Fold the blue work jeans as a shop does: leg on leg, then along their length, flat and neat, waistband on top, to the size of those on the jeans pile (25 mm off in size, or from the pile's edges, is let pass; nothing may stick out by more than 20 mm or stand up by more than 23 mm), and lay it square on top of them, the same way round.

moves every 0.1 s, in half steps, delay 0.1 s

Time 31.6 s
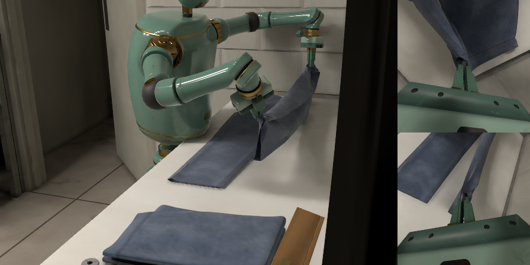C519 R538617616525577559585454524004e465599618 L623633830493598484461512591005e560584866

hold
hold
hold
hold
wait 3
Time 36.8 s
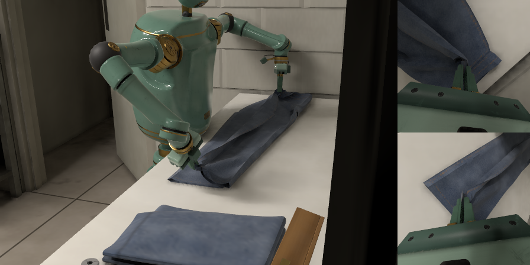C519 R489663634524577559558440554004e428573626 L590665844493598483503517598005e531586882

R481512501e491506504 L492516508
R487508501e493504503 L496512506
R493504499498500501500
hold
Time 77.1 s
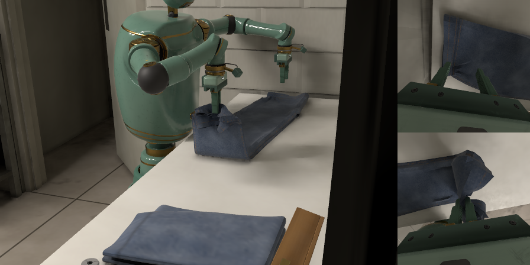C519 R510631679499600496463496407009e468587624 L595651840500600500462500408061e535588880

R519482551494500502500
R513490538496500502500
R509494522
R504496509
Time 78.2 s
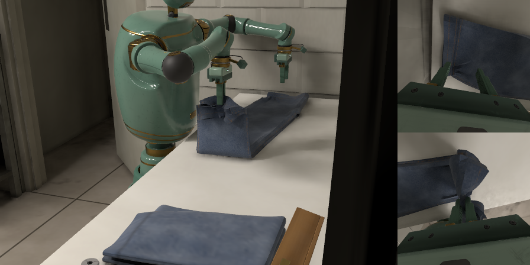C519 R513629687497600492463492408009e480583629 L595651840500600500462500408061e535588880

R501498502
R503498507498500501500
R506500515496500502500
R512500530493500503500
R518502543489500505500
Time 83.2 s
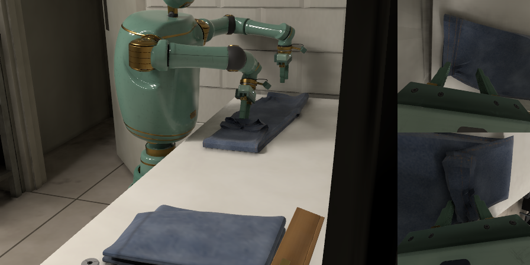C519 R539664746481587454467450420051e527594707 L595651840500600500462500407061e535588880

R515494537526500489500
R516488539526500489500
R511476532524500490500e500508478
R508466520522500491500
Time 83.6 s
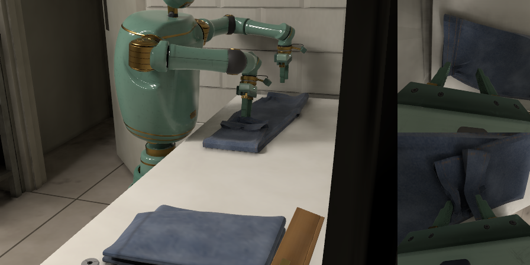C519 R543663755489595472464470412055e527596702 L595651840500600500462500408061e535588880

R505458511520500492500
R502456506517500493500
R502464504511500495500
R499478503506500498500
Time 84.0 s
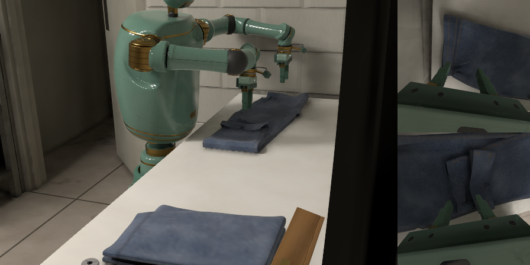C519 R544654757495599486462485409055e527593696 L595651840500600500462500408061e535588880

R498490501
hold
hold
hold
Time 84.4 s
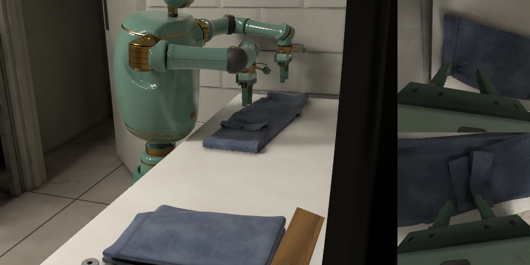C519 R544652757495599487462486408055e527593695 L595651840500600500462500408061e535588880

R498500496502500499500
R495500489504500498495
R492500480506500498500
R490500470507500497500
R487502462509500496495e489518442
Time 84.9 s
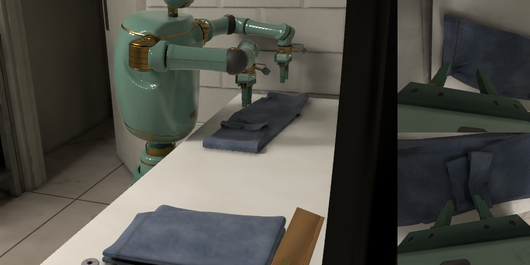C519 R543652755496599490462489408050e527593692 L595651840500600500462500408061e535588880

R484504457511500495500e484524435
R484504455511500495495e479524433
R484504457512500497500
R482508457514500496495
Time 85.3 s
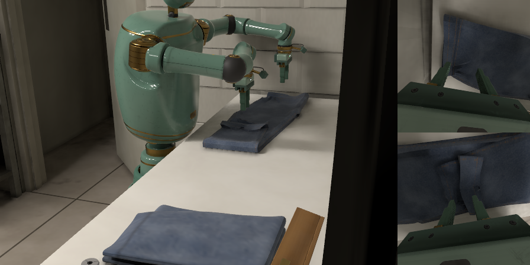C519 R540653747500600497462497407040e523597678 L595651840500600500462500408061e535588880

R482510457513500495500
R484514457513500495495
R483516459513500495500
R484522461511500495495
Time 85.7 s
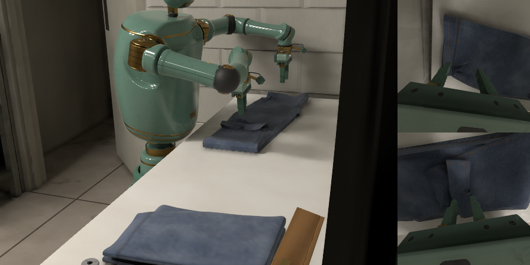C519 R537655738503600507462508408030e516603664 L595651840500600500462500408061e535588880

R485528463509500496500e456542456
R487534469507500497495e453546461
R489538472509500496500
R491540484509500496495
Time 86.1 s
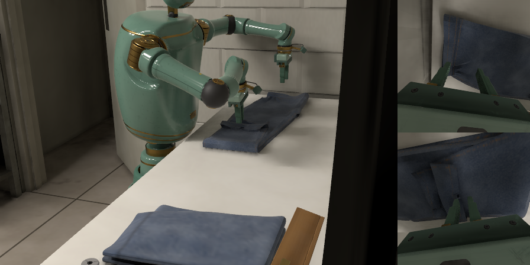C519 R534661730506599515463516409020e507612654 L595651840500600500462500408061e535588880

R497544497509500496500
R504540516509500496496
R510530530507500497500
R514514540506500498497
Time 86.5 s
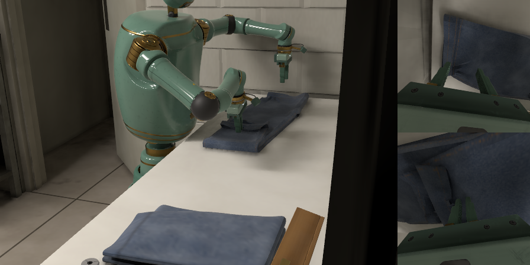C519 R533670730509597523463525410011e500622653 L595651840500600500462500408061e535588880

R518502543
R519496546500500500497
R520494548
R517490547
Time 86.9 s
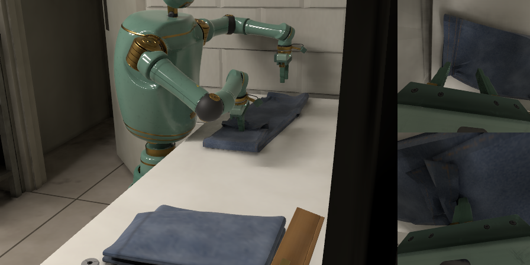C519 R537671738509597524464526411000e504623659 L595651840500600500462500408061e535588880

R516486545
R516488543e526500541
R516492545500500500500e523502545
R516498545498500501500
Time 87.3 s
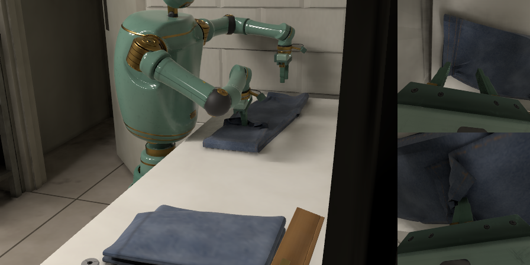C519 R541669749509597524464525410000e512622670 L595651840500600500462500408061e535588880

R518498544494500500500
R515494541492500501500
R513486538493500503500
R510472524494500502500
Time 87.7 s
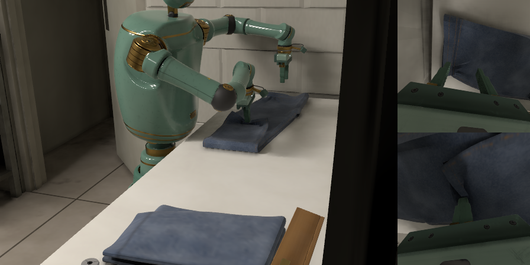C519 R544669757508598520463521409000e516620679 L595651840500600500462500407061e535588880

R503458507496500502500
R495456487
R489462472
R485468465
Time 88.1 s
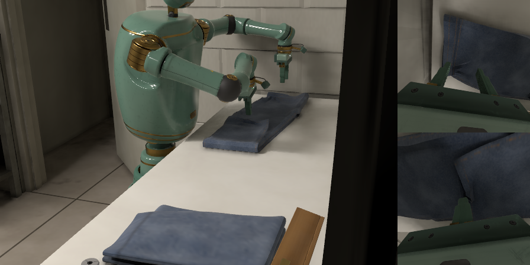C519 R545661759507598517463518409000e520614682 L595651840500600500462500408061e535588880

R484470461
R484470461e493484462
R484472461e492484464
R485474465e491484467
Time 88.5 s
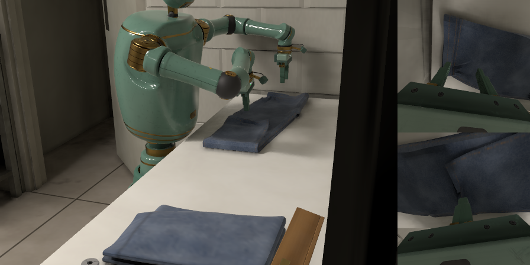C519 R542655751507598517463518409000e519609673 L595651840500600500462500408061e535588880

R488478470
R491486478
R495492487
R496496495
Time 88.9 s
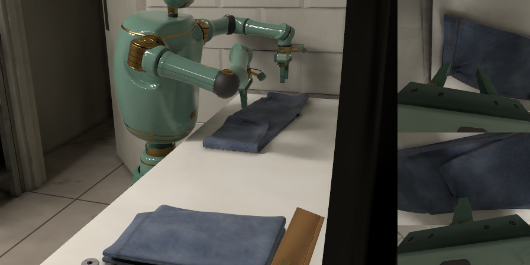C519 R540650745507598517463518409000e517606667 L595651840500600500462500407061e535588880

hold
hold
hold
R500498500 B500496500
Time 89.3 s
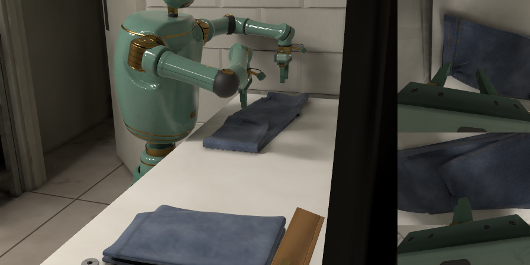C519 R539650744506598517463518409000e517606666 L595651840500600500462500408061e535588880

B500483500
B500468500
B500459500
B500458500
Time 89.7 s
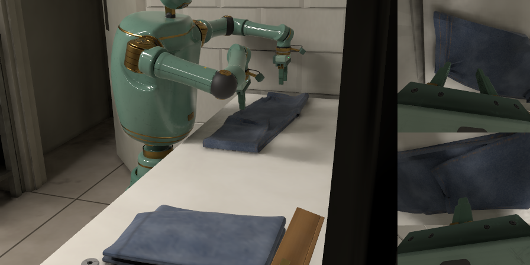C519 R535650733506598517463518409000e513606656 L591651830500600500462500408061e530588869

B500468500
B500483501
hold
hold
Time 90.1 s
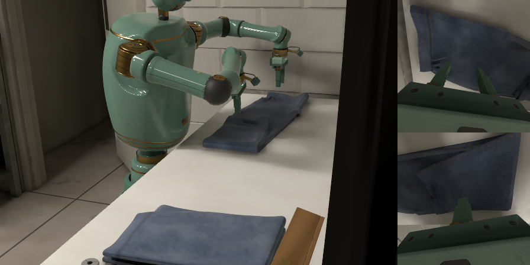C519 R532650725507598517463518409000e510606648 L587651822500600500462500407061e527588862

hold
hold
hold
hold
